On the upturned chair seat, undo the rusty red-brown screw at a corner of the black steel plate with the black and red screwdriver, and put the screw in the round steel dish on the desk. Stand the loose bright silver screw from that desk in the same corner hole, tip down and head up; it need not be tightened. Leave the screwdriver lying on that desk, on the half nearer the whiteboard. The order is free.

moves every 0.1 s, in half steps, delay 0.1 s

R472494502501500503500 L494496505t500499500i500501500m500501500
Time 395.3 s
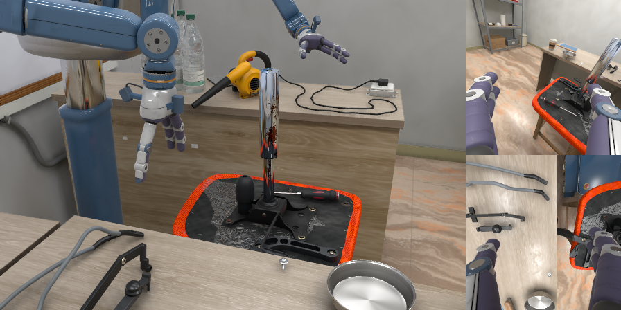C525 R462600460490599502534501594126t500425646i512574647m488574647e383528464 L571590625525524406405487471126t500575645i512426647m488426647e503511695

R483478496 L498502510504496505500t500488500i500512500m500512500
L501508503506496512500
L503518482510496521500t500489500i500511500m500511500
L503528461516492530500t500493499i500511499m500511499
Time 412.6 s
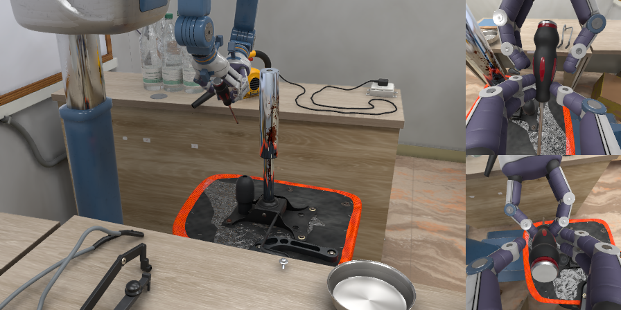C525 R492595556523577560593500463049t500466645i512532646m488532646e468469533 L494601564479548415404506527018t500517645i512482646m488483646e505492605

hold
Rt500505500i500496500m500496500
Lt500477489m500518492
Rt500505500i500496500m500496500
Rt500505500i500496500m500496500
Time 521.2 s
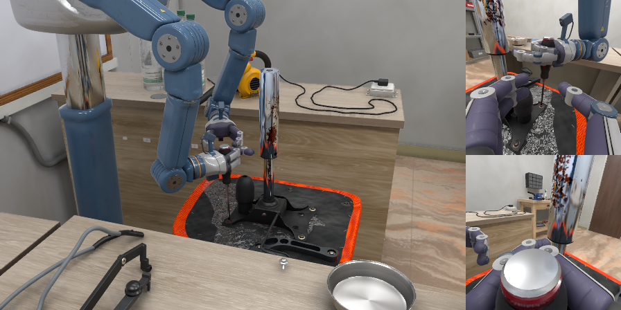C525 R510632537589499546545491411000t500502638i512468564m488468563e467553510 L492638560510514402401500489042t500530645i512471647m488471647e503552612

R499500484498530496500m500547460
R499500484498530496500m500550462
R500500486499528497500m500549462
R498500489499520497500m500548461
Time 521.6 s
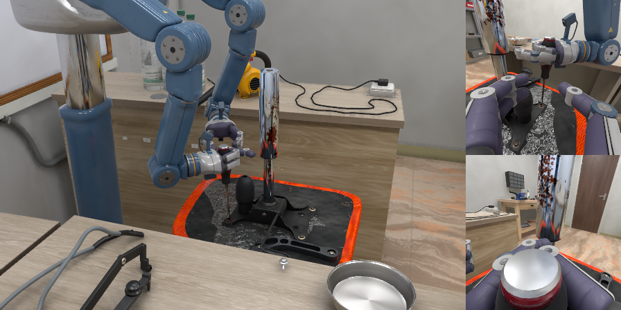C525 R511632533596498528528491404000t500502638i512468564m488468563e468554514 L492638560510514402401500489042t500530645i512471647m488471647e503552612

Rm500551462
R496500499497504498500m500550461
Rm500549462
Rm500547460
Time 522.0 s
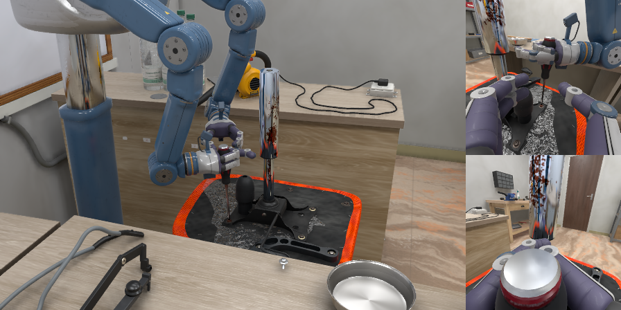C525 R511632532597497522522492403000t500502638i512468564m488468563e468555515 L492638560510514402401500489042t500530645i512471647m488471647e503552612

R498500503497496498500m500550462
R496502509497484498500m500549462
R495502514496474499500m500548461
R493502517497470501500m500551462
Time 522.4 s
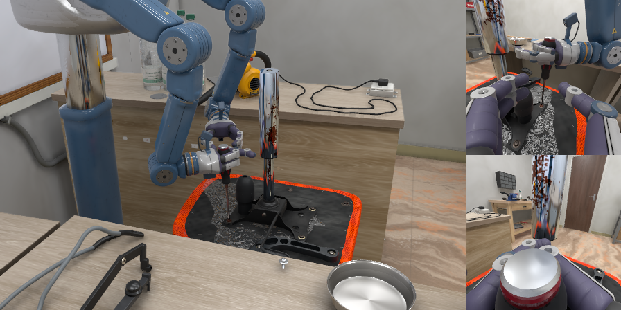C525 R510632534596497529529491405000t500502638i512468564m488468563e467554513 L492638560510514401401500489042t500530645i512471647m488471647e503552612

R494502513498476499500m500550461
Rm500549462
Rm500547460
Rm500550462
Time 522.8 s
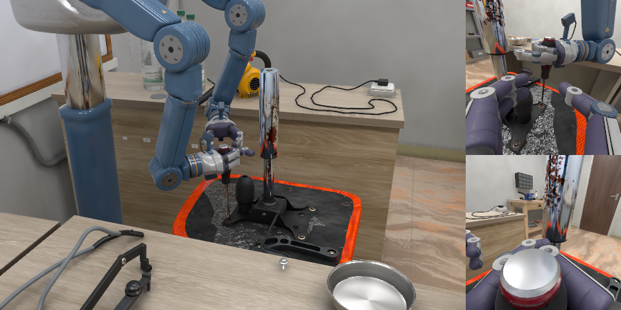C525 R510632536591498541540491409000t500502638i512468564m488468563e467553510 L492638560510514402401500489042t500530645i512471647m488471647e503552612

Rm500549462
R496502502498496499500m500548461
R494502508498486499500m500551462
R492502512497476498500m500550461
R489502512497470498500m500549462
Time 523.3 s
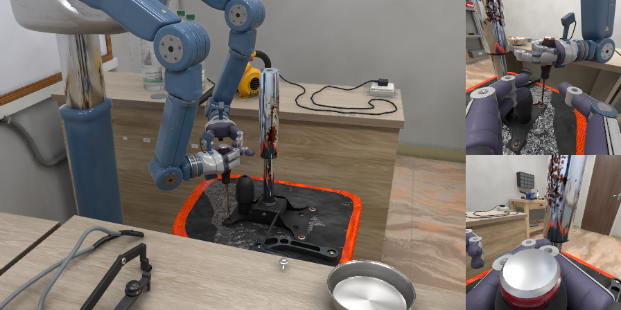C525 R510632537590499543543491410000t500502638i512468564m488468563e467553510 L492638560510514402401500489042t500530645i512471647m488471647e503552612

R488502514498468499500m500547460
R488502514498468499500m500550462
R488502514498468499500m500549462
R486502513498468499500m500548461 L497498501
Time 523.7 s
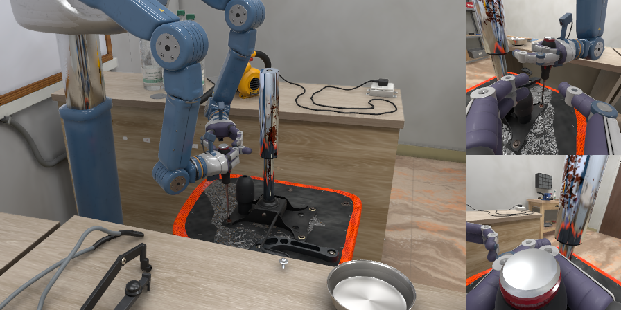C525 R508632540579499561561490421000t500502638i512468564m488468563e466552507 L492638560510514402401500489042t500530645i512471647m488471647e503552612

R488504511498470499500m500551462
R490502508498478499500m500550461
Rm500549462
Rm500547460
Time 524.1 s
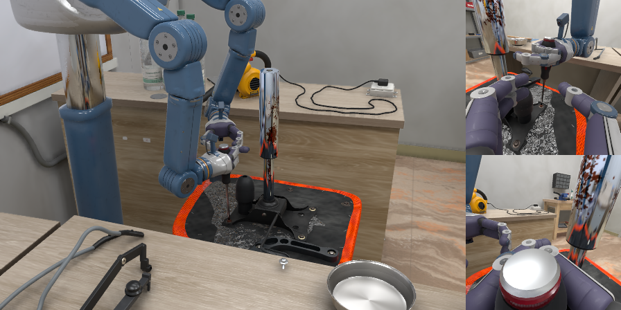C525 R506632543570500572571490431000t500502638i512468564m488468563e465551506 L491638560510514402401500489042t500530645i512471647m488471647e503552612

Rm500550462
Rm500549462
R492502502498488499500m500548461
R488502506498478499500m500551462
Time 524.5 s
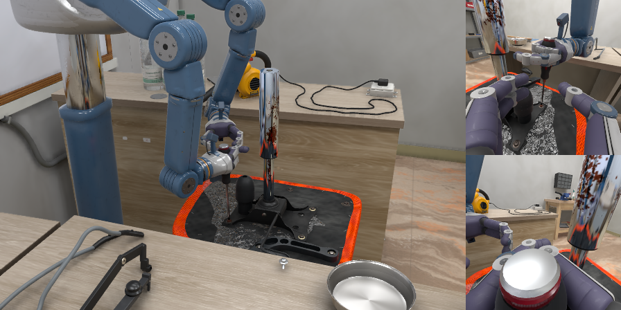C525 R506632543569500573572489432000t500502638i512468564m488468563e465551505 L492638560510514402401500489042t500530645i512471647m488471647e503552612

R484502509498470499500m500550461
R484502509498468499500m500549462
R484502509498468499500m500547460
R483502507498468499500m500550462
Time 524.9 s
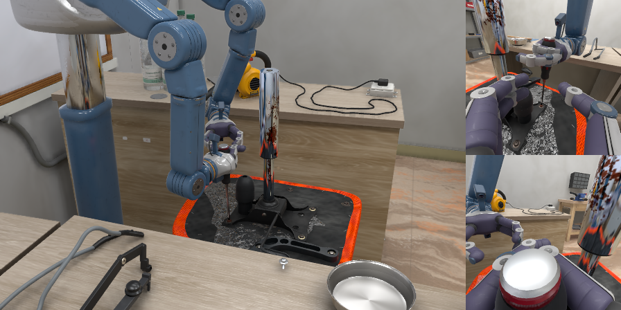C525 R504633545553501585584489447000t500502638i512468564m488468563e465551505 L492638560510514402401500489042t500530645i512471647m488471647e503552612

R481502506498468499500m500549462
R481502506498468499500m500548461
R485502504500474500500m500551462
R489502502500484500500m500550461
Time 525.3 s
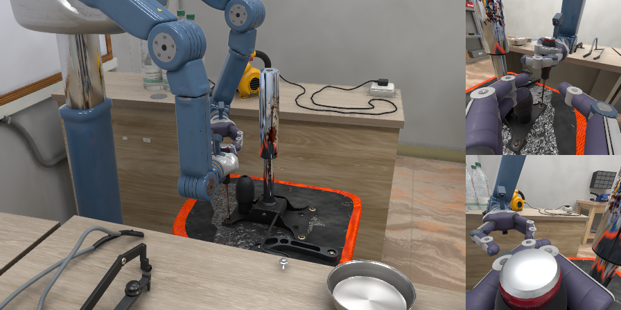C525 R501633547538501593592489463000t500502638i512468564m488468563e465552505 L492638560510514402401500489042t500530645i512471647m488471647e503552612

R493502500m500549462
Rm500547460
Rm500550462
Rm500549462
Rm500548461
Rm500551462
Rm500550461
Rm500549462
Rm500547460
Rm500550462
Rm500549462
Rm500548461
Rm500551462
Rm500550461
Rm500549462
Rm500547460
Rm500550462
Rm500549462
Rm500548461
Rm500551462
Rm500550461
Rm500549462
Rm500547460
Rm500550462
Rm500549462
Rm500548461
Rm500551462
Rm500550461
Rm500549462
Rm500547460
Rm500550462
Rm500549462
Rm500548461
Rm500551462
Rm500550461
Rm500549462
Rm500547460
Rm500550462
R497502498500498500500m500549462
R502500497500508500500m500548462
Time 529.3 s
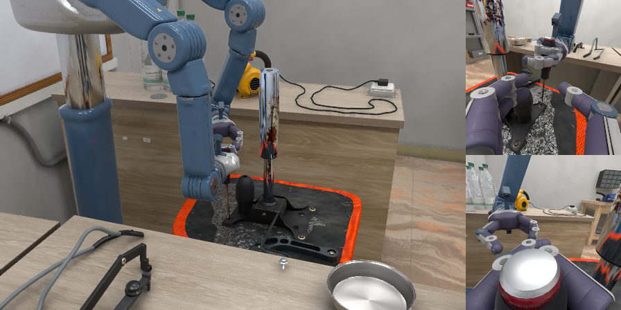C525 R501633547536502593593489464000t500502638i512468564m488468563e465552505 L492638560510514402401500489042t500530645i512471647m488471647e503552612

R507500493501518498500m500551462
R510498490501524498500m500550461
R510500490498524499500m500549462
R506500492498514499500m500547460
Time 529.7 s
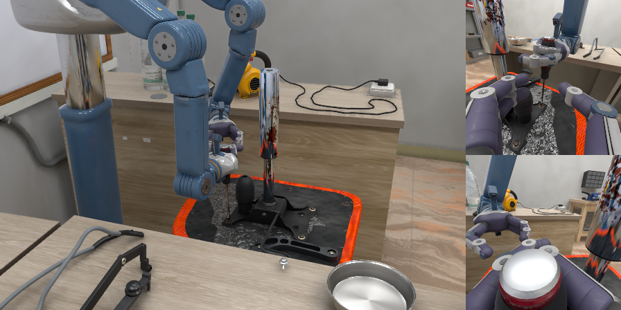C525 R503633545550501587586489451000t500502638i512468564m488468563e465551505 L492638560510514402401500489042t500530645i512471647m488471647e503552612

Rm500550462
Rm500549462
Rm500548462
R497498498499502497500m500551462
R502498494499512497500m500550461
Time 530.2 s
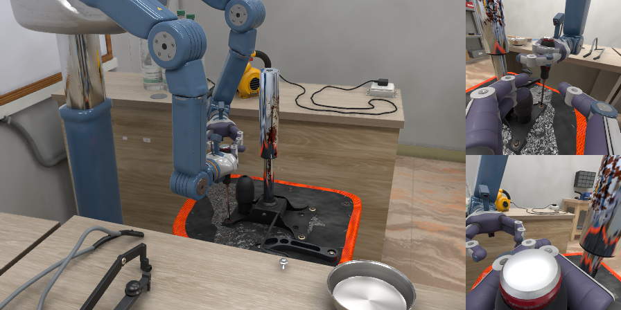C525 R504633545554501584584490446000t500502638i512468564m488468563e465551505 L492638560510514402401500489042t500530645i512471647m488471647e503552612

R507498490499524497500m500549462
R508500488499530497500m500547460
R507498486499532497500m500550462
R506498485499532497500m500549462
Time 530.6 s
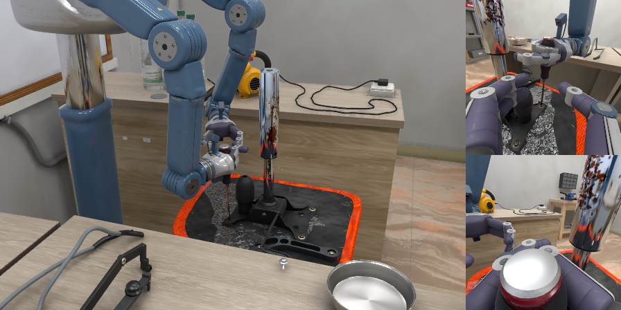C525 R507632542569500572572490431000t500502638i512468564m488468563e465551505 L492638560510514402401500489042t500530645i512471647m488471647e503552612

R506498485499532497500m500548462
R506500485499532497500m500551462
R505500486499530497500m500550461
R500500493498520499500m500549462
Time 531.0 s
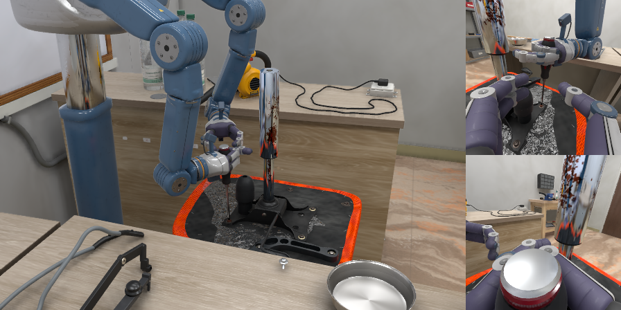C525 R509632539583499556555491417000t500502638i512468564m488468563e466552507 L492638560510514402401500489042t500530645i512471647m488471647e503552612

Rm500547460
Rm500550462
Rm500549462
R497500498498504499500m500548462
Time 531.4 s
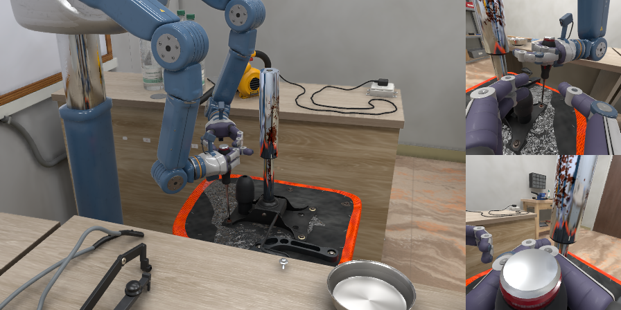C525 R509632538585499553552491415000t500502638i512468563m488468563e466552508 L492638560510514402401500489042t500530645i512471647m488471647e503552612

R500498493498516499500m500551462
R502498487499528497500m500550461
R501498484499532497500m500549462
R500500483498534499500m500547460
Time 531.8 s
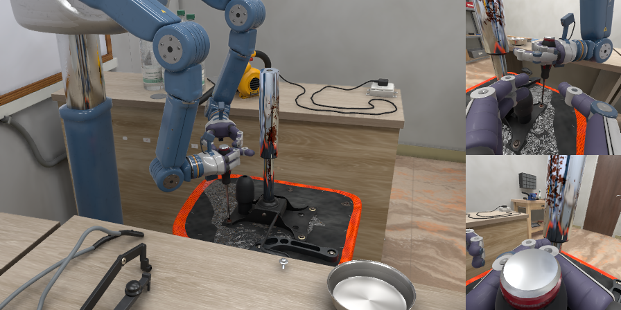C525 R510632536591498541541491409000t500502638i512468563m488468563e467553509 L492638560510514402401500489042t500530645i512471647m488471647e503552612

R500498483498536499500m500550462
R499498484498536499500m500549462
R499498484498534499500m500548462
R496500485498532499500m500551462
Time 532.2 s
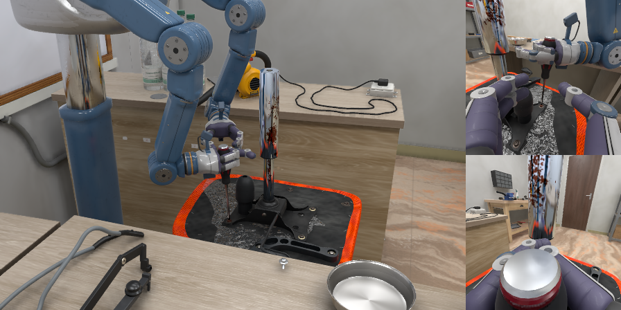C525 R511632531599498516515492402000t500502638i512468563m488468563e469555517 L492638560510514402401500489042t500530645i512471647m488471647e503552612

R497500491498520499500m500550461
Rm500549462
Rm500547460
Rm500550462
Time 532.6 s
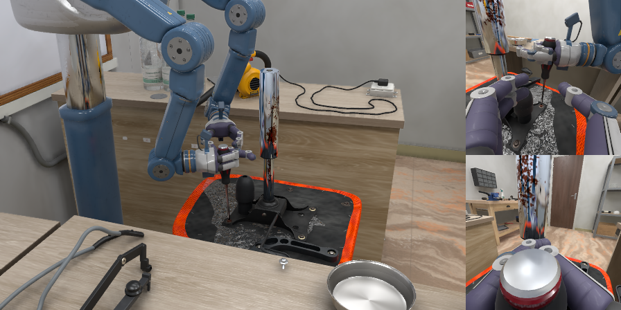C525 R511632530600497507507493401000t500502638i512468563m488468563e469556519 L492638560510514402401500489042t500530645i512471647m488471647e503552612

Rm500549462 L497498501t500495500i500505500m500505500
Rm500548462 L497492501500504500500
Rm500551462 L499484502500508500500t500495500i500506500m500506500
Rm500550461 L500472500500514500500t500495500i500506500m500506500
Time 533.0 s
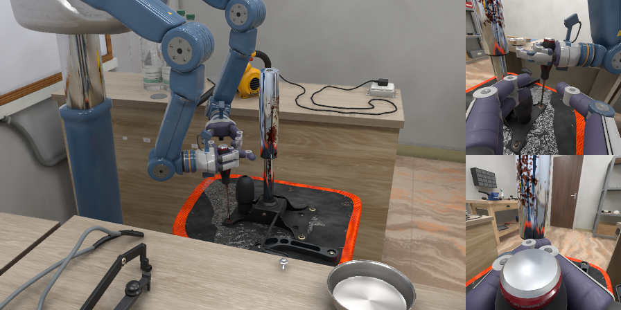C525 R511632530600497507507493401000t500502638i512468563m488468563e469556519 L492637560508514401400500492033t500526645i512476647m488475647e504551612

Rm500549462 L503462499500520500500t500495500i500506500m500505500
Rm500547460 L504452498500526500500t500495500i500506500m500506500
Rm500550462 L506450495498530499500t500495500i500506500m500506500
Rm500549462 L506456487497530501500t500495500i500506500m500506500
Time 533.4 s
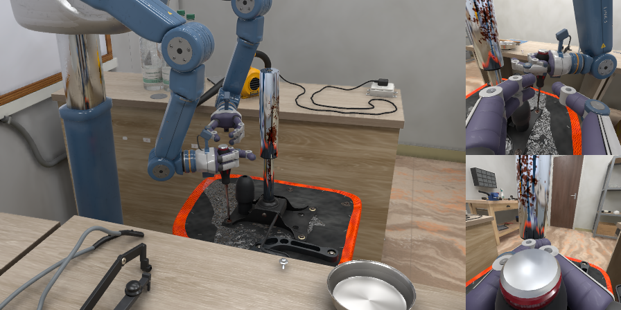C525 R511632530600497507507493401000t500502638i512468563m488468563e469556519 L492628559492514401400500508021t500520645i512482647m488482647e509541613

Rm500548462 L508462478497530501500t500495500i500506500m500506500
Rm500551462 L509468470500530500500t500495500i500506500m500506500
Rm500550461 L511472464500530500500t500495500i500506500m500506500
Rm500549462 L513474460500528500500t500495500i500506500m500506500
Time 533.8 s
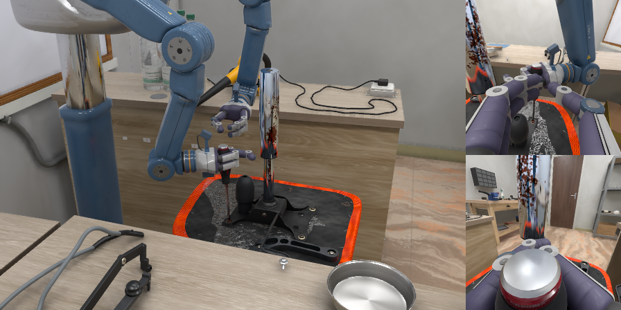C525 R511632530600497507507493401000t500502638i512468563m488468563e469556519 L494622554471513405404500529008t500514645i512489647m488489647e510532611

Rm500547460 L513476460498528499500t500495500i500506500m500506500
Rm500550462 L511478464498526499500t500495500i500505500m500505500
Rm500549462 L506482470499520502500t500495500
Rm500548462 L503486478499514502500t500497499i500503499m500503499
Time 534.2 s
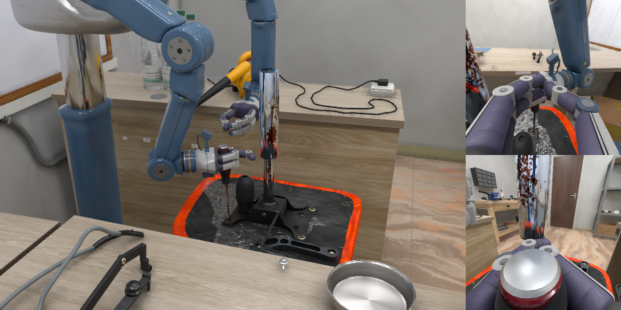C525 R511632530600498507507493401000t500502638i512468563m488468563e469556519 L497618546454513412411500546000t500508645i512495647m488495647e509529607

Rm500551462 L502490487500508500500t500490495i500509496m500509496
Rm500550461 L499494494500504500500t500483490i500515492m500515492
Rm500549462 Lt500482490i500515492m500515492
Rm500547460 Lt500490495i500508496m500509496
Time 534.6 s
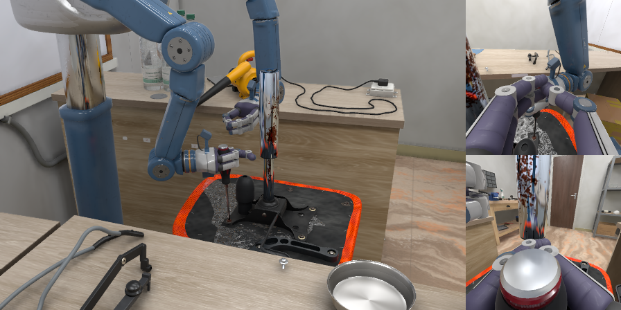C525 R511632530600497507507493401000t500502638i512468563m488468563e469556519 L497617545451513414413500550000t500504643i512499645m488499645e509529606

Rm500550462 Lt500497499i500503499m500503499
Rm500549462 Lt500502501i500499501m500499501
R495502507498490499500m500548462 Li500499500
R495504511497480498500m500551462
R493506514497476498500m500550461
R494506513497478498500m500549462
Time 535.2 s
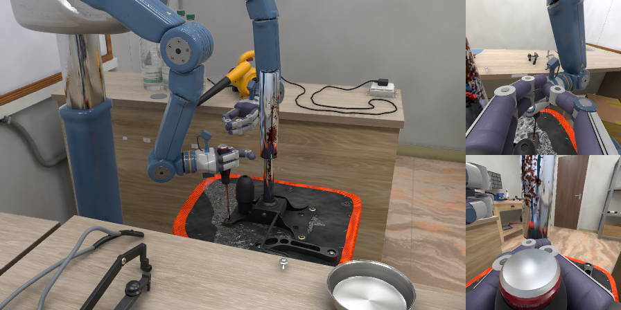C525 R510632531599497516515492402000t500502638i512468563m488468563e468555516 L497617545451512414413500550000t500506644i512497646m488497646e509529606

Rm500547460
Rm500550462
Rm500549462
R494506501499498497500m500548462 Lm500501499
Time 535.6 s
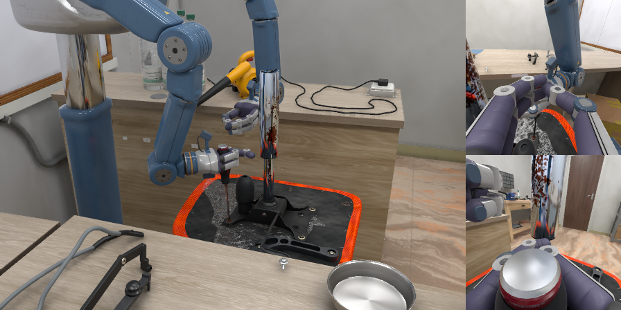C525 R510632533597498523522492403000t500502638i512468563m488468563e468555515 L497617545451512414413500550000t500506644i512497646m488497646e509529606

Rm500550462
R495506504499490497500 Li500501499
R493508510498480496500m500549462
R491510513498474496500m500547460
R488512514501472496500m500550462
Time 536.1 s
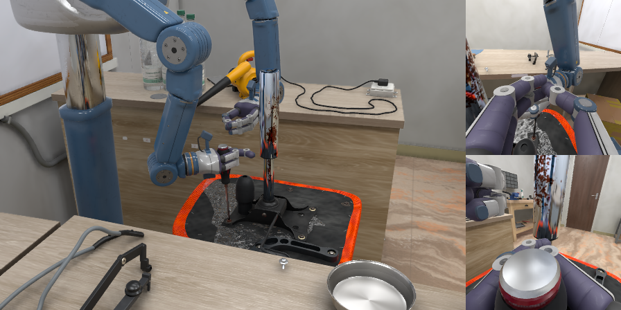C525 R510632534595498530530491405000t500502638i512468563m488468563e467554512 L497617545451512414413500550000t500506644i512497646m488497646e509529606

R490512510501476496500m500549462 Li500502500
Rm500548462
Rm500550462 Lt500499500
hold
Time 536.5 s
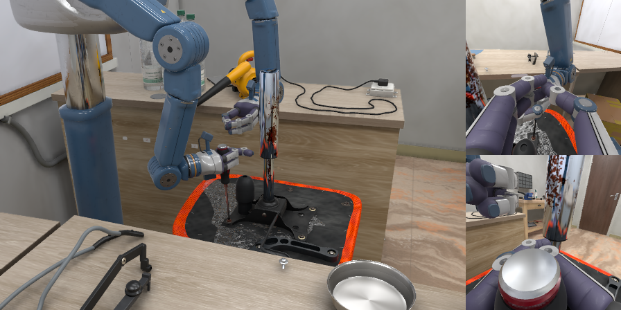C525 R509632536592499540540491409000t500502638i512468563m488468563e467554511 L497617545451512414413500550000t500506644i512497646m488497646e509529606

Rm500549462
R493510500502492494500m500547460
R491512506502484494500m500550462
R490512510502476494500m500549462
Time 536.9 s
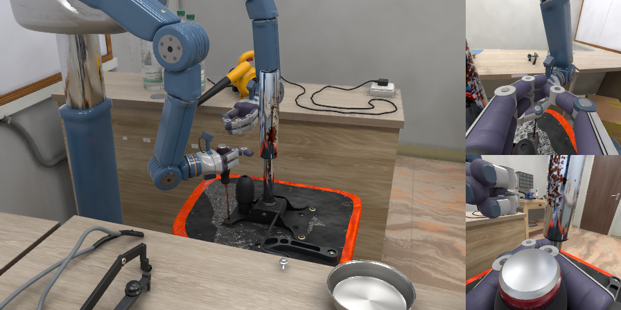C525 R509632537590498543543491410000t500502638i512468563m488468563e467554510 L497617545451512414413500550000t500505645i512497646m488497646e509529606

R489514512502470494500m500548462
R489514509503472495500m500550462
R489514505503482495500
Rm500549462
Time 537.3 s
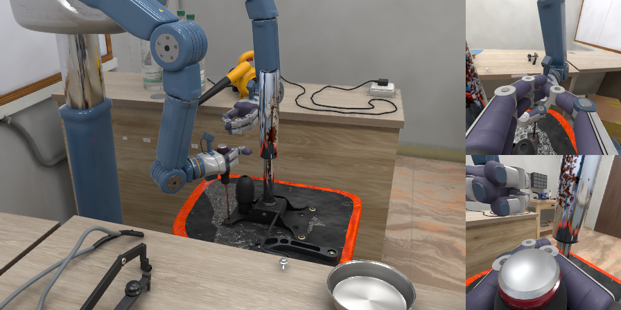C525 R508632539584499554554491416000t500502638i512468563m488468563e466553508 L497617545451512414413500550000t500505645i512497646m488497646e509529606

Rm500547460
Rm500550462
R494514501503490495500m500549462
R492514504503482495500m500548462
R490514508505474493500m500550462
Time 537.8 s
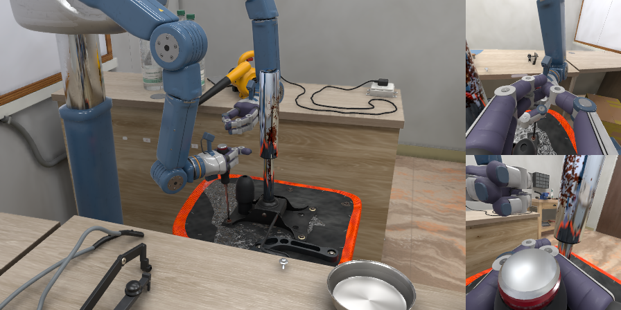C525 R508633540583500556556490417000t500502638i512468563m488468563e466553508 L497617545451512414413500550000t500505645i512497646m488497646e509529606

R488514506505472493500
R485516507506474495500m500549462
R485516507505480496500m500547460
Rm500550462
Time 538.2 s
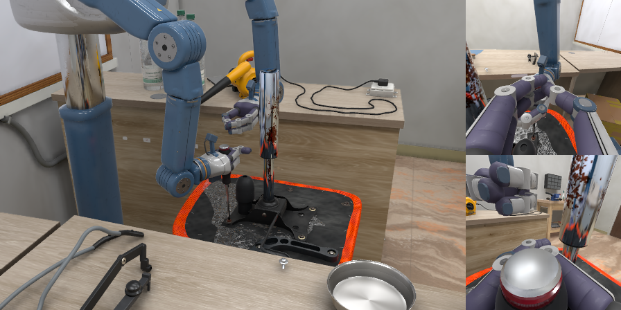C525 R508632541575500566566489426000t500502638i512468563m488468563e465552506 L497616545451512414413500550000t500505645i512497646m488497646e509529606

Rm500549462
Rm500548462
Rm500550462
R474516509506486495500
R471518514507480493500m500549462
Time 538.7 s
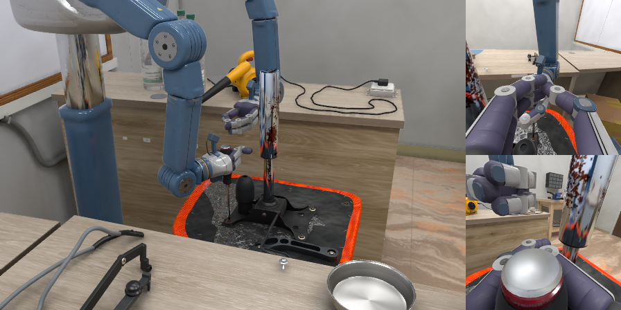C525 R508633541575500566566490425000t500502638i512468563m488468563e465552506 L497616545451512414413500550000t500505645i512497646m488497646e509529606

R467518516506474495500m500547460
R464520517506474495500m500550462
R464520517508478496500m500549462
Rm500548462
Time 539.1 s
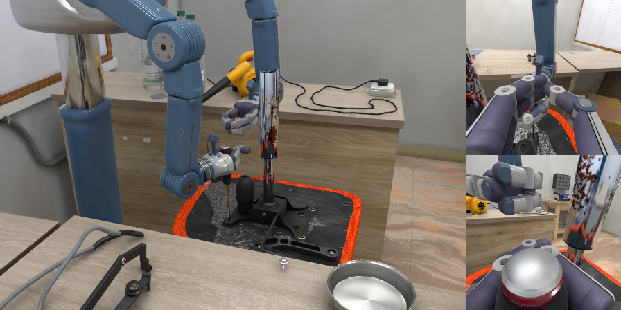C525 R507632542568499573572488432000t500502638i512468563m488468563e465552505 L497616545451512414413500550000t500505645i512497646m488497646e509529606

Rm500551462
R465520512m500550462
Rm500549462
R464520514m500547460
Rm500550462
